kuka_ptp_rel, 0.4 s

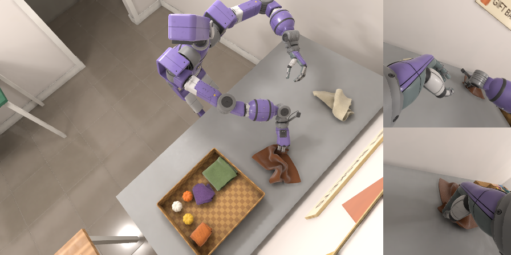R joints 100 0 -84 38 25 -82 105, 710 -108 18, 18 -12 -98, 55 -81 20, 0, tips 12 39 124, 19 44 123, 4 52 125, -13 47 122. L joints 89 75 -66 111 100 -23 49, 547 181 202, 9 -86 -51, -100 -10 0, 26, tips 15 -26 124, 21 -67 126, 4 -68 125, -13 -68 121. Torso joints 389. Base. Camera 790 -619 1311, -40 21 -89, 75 63 -19

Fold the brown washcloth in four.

R: PTP_REL {A1 0.59, A2 1.09, A3 0.39, A4 2.53, A5 0.12, A6 -1.69, A7 -0.08}
L: PTP_REL {A1 -0.04, A2 0.08, A3 0.01, A4 0.06, A5 0.08, A6 0.05, A7 -0.07}
L: GRIP(26.2)
